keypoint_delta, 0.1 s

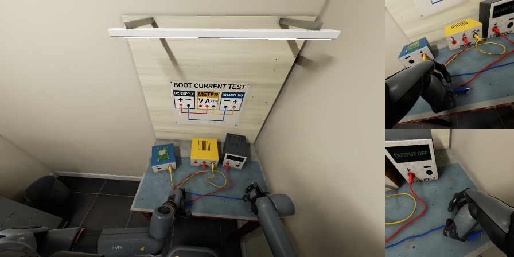R 274 715 252, -54 84 10, 67 35 66, 8, tips 17 30 108, 25 64 109, 6 44 75, -13 40 67. L -45 715 219, 32 95 3, 15 -2 -99, 8, tips 17 -29 108, 25 -63 109, 6 -44 75, -13 -40 66. Base. Camera 743, 0 69 73, 100 0 0

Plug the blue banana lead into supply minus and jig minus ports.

R510489471527520490527513505t500499500i499501500m500500500r500500500 L500500500499500505500500496t500500500i500500500m500500499r500500500 B500500500
